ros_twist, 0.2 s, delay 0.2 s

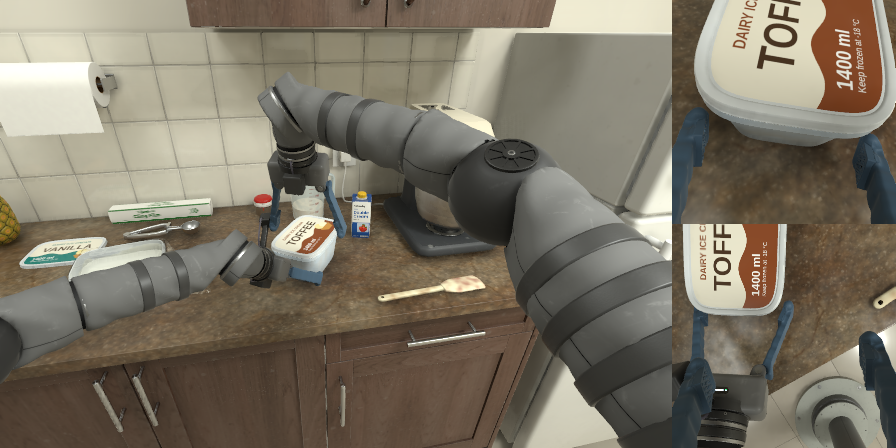R 709 -4 200, 23 -7 -97, -28 -96 0, 124. L 781 39 34, 67 -35 -66, -46 -89 0, 124. Camera 110 -8 543, 87 -8 -49, -9 -100 0

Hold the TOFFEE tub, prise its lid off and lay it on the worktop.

right_twist: {linear: {x: 0.000, y: 0.000, z: 0.000}, angular: {x: 0.00, y: 0.00, z: 0.00}}
right_gripper: {position: 0.124}
left_twist: {linear: {x: 0.015, y: -0.005, z: -0.006}, angular: {x: 0.00, y: 0.00, z: 0.00}}
left_gripper: {position: 0.124}
